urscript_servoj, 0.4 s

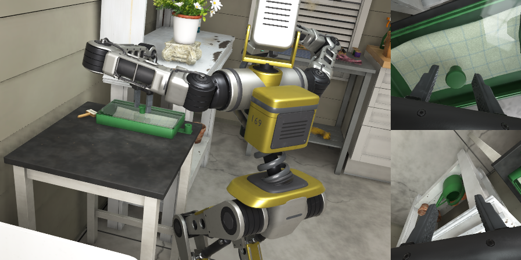R joints 112 53 -75 131 106 -97 64, 333 -157 223, 29 8 -95, -29 96 0, 60. L joints 107 52 -109 108 -81 82 -18, 425 227 67, -1 0 -100, -95 -32 1, 55. Torso joints 228. Base. Camera -826 746 609, 78 -47 -41, -47 -87 12
servoj([1.9594, 0.9238, -1.3139, 2.2886, 1.8544, -1.6970, 1.1215]) # right
rq_move(116) # right
servoj([1.8639, 0.9115, -1.8948, 1.8845, -1.4218, 1.4326, -0.3107]) # left
rq_move(128) # left
set_torso([0.228])
set_base([0.000, 0.000, 0.0000])

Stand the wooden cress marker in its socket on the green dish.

servoj([1.9086, 0.9220, -1.8612, 1.8553, -1.3757, 1.4989, -0.3388]) # left
rq_move(140) # left
set_base([0.000, 0.000, 0.0002])
